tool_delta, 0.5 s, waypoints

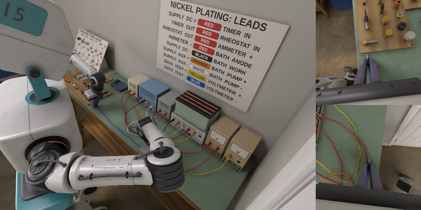R 76 761 501, 32 95 -3, -67 21 -71, 10. L -352 762 907, -28 93 26, 67 -1 75, 11. Base. Camera 778, 5 63 78, 100 -7 0

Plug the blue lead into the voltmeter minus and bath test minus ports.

R537445440499504461490 L447550335480493531489 B500500500
